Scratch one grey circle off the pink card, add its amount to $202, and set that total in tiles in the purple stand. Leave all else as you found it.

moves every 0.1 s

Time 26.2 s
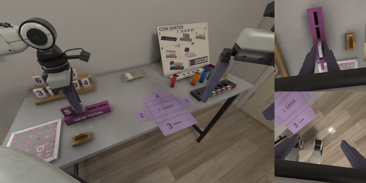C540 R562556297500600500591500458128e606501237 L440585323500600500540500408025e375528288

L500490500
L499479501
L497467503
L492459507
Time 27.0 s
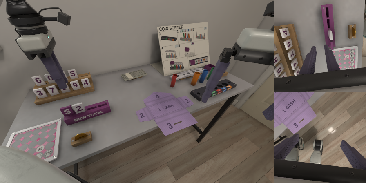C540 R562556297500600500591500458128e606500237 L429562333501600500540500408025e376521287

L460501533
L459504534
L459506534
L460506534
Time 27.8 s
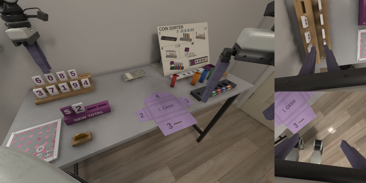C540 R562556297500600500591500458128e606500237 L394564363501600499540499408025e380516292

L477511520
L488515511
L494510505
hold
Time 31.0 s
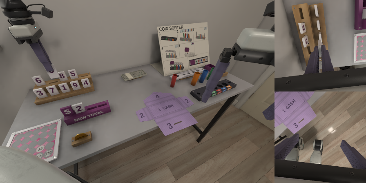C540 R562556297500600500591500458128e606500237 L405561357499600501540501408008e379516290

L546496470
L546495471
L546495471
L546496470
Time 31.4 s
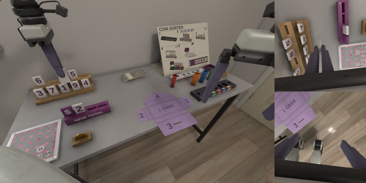C540 R562556297500600500591500458128e606501237 L425559344499600501540501408008e379514289

L546500471
L544505472
L539515475
L532525480
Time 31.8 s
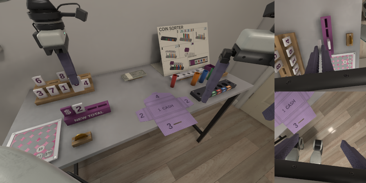C540 R562556297500600500591500458128e606501237 L443562332499600501540501408008e383507290

L522533487e502506507
L513536491
L507531496
L503523498
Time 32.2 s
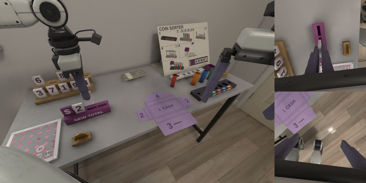C540 R562556297500600500591500458128e606500237 L450575327499600500540500408008e384509292

L501512500
L501504500
hold
L500500500
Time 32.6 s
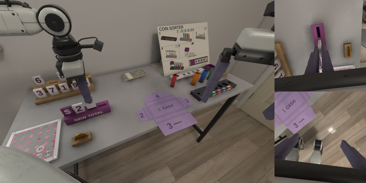C540 R562556297500600500591500458128e606500237 L450579327500600500540500408008e384510293

hold
L500501500
L500503500
L500504500
L500505500
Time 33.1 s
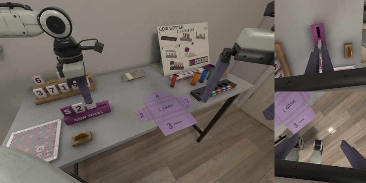C540 R562556297500600500591500458128e606500237 L450580327500600500540500408008e384510293

L500505500
L500505500
L500506500
L500506500
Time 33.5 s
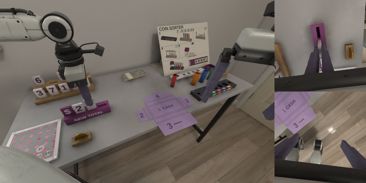C540 R562556297500600500591500458128e606500237 L450583327500600500540500408008e384511293

L500505500
L500505500
L500504500
L500503500500500500517
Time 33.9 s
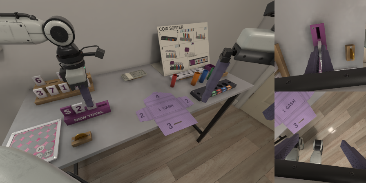C540 R562556297500600500591500458128e606500237 L450584327500600500540500408008e384512294

hold
hold
hold
hold
hold
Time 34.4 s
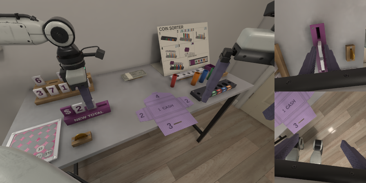C540 R562556297500600500591500458128e606500237 L450585327500600500540500408025e384512294

hold
hold
hold
L500490500
L499478500
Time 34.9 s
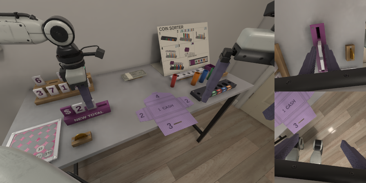C540 R562556297500600500591500458128e606500237 L450583327500600500540500408025e384511293

L493467503
L485463508
L472472513
L460486519
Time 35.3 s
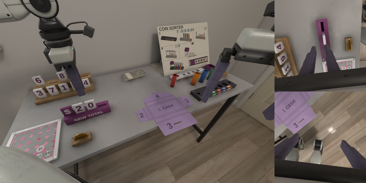C540 R562556297500600500591500458128e606500237 L443569331500600500540500408025e381511290

L453499522
L451506523
L452508523
L452509523
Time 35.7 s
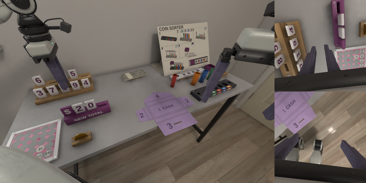C540 R562556297500600500591500458128e606500237 L423569341501600500540499408025e375525287

L451509523
L451508523
L454508521
L458509520
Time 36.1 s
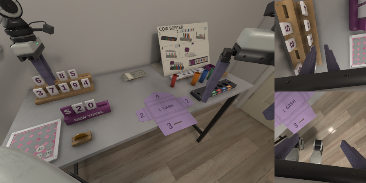C540 R562556297500600500591500458128e606500237 L402573351501600499540499408025e373532287

L471513514
L485515507
L494511503
hold
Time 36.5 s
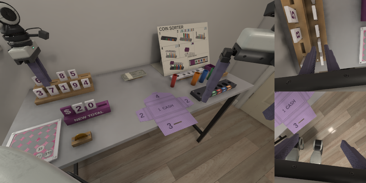C540 R562556297500600500591500458128e606500237 L394578355501600500540499408025e373534286

hold
hold
L499505501
L499511501
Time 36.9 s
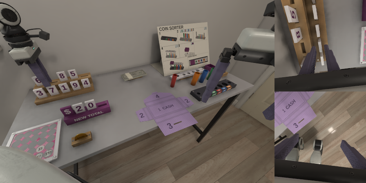C540 R562556297500600500591500458128e606500237 L394579355500600500540500408025e373535287

L500515500
L500517500
L500515500
L500511500
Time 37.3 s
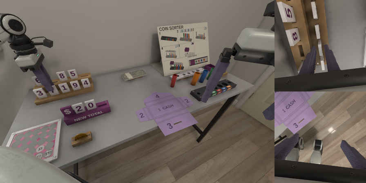C540 R562556297500600500591500458128e606500237 L394586355500600500540500408025e373541286

L500506500
hold
hold
L500500500500500500475
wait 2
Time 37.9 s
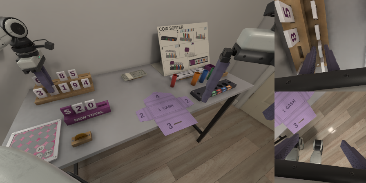C540 R562556297500600500591500458128e606500237 L394587355500600500540500408025e373542286

hold
hold
hold
hold
hold
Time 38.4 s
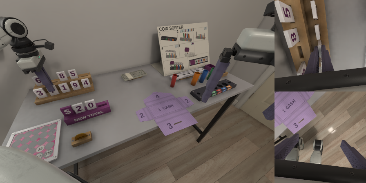C540 R562556297500600500591500458128e606500237 L394587355500600500540500408008e373542286

L500490500
L500479500
L503466499
L507458498e504470504
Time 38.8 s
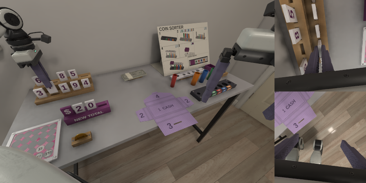C540 R562556297500600500591500458128e606500237 L394579355500600500540500408008e373535286

L514455495e505470502
L522458492
L532464489
L541475486e508467497
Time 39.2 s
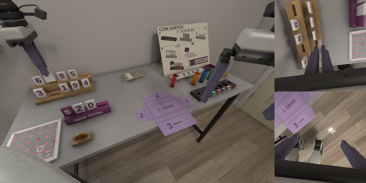C540 R562556297500600500591500458128e606501237 L404560351499600500540500408008e376521288

L545485485500501499500e509463493
L547492484e511466494
L548498484
L549500484
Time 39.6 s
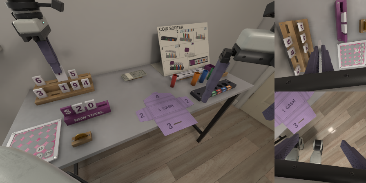C540 R562556297500600500591500458128e606501237 L424556344499600500539501408008e381506286

L549501484
L549502484
L549508484
L546514485
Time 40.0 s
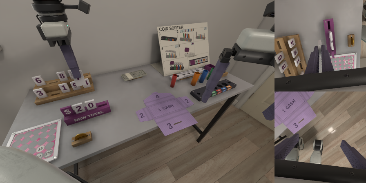C540 R562556297500600500591500458128e606500237 L446557337499600500539501408008e389497288

L538522488e514495512
L528528491e510501513
L519533495e506504512
L512534497
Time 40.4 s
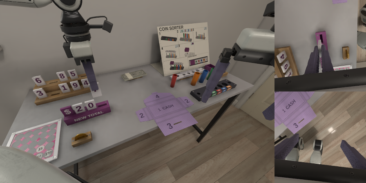C540 R562556297500600500591500458128e606500237 L459569332499600500539500408008e395495294

L506529498
L503521500
L501511500
L500504500
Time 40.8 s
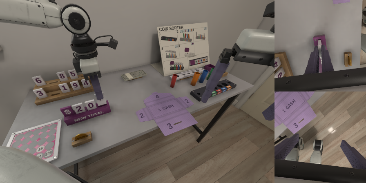C540 R562556297500600500591500458128e606501237 L461579332500600500539500408008e396497296

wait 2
L500500500
L500502500
L500504500
L499505500
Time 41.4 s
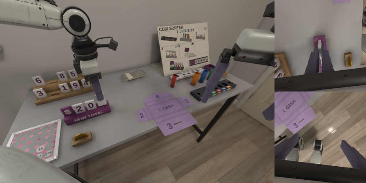C540 R562556297500600500591500458128e606501237 L461580332500600500539500408008e396497296

L499505500
L500505500
L501505500
L500506500
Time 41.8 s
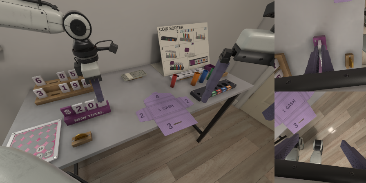C540 R562556297500600500591500458128e606501237 L460582332500600500539500408008e396498297

L500506500
L500506500
L500504500
L500503500
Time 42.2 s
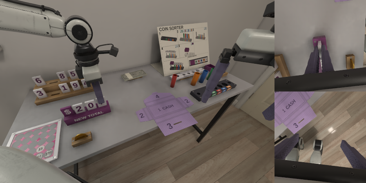C540 R562556297500600500591500458128e606501237 L460584332500600500539500408008e396499298

L500502500500499500517
hold
hold
hold
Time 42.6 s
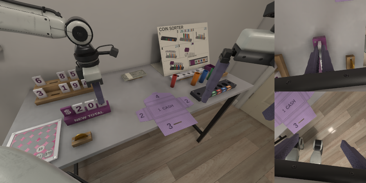C540 R562556297500600500591500458128e606501237 L460585332500600500540500408008e396499298

hold
hold
hold
hold
L500492500
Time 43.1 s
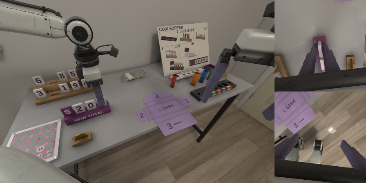C540 R562556297500600500591500458128e606501237 L460585332500600500540500408025e396499298

L500483500500500500507
L500472500
L499465500500501500521
L493460503
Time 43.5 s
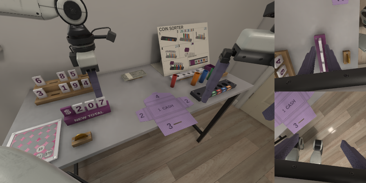C540 R562556297500600500591500458128e606501237 L460573332500600500539500408028e395496295

L487460506500500500540
L481466508500500500524
L478473510500500501513
L481482509
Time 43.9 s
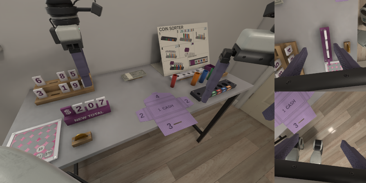C540 R562556297500600500591500458128e606501237 L452557336501600501539500408080e392495290

L487489506
L494494503
hold
hold
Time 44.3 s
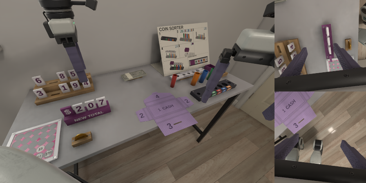C540 R562556297500600500591500458128e606501237 L449555337500600500539500408080e391496290

L500501500
hold
hold
hold
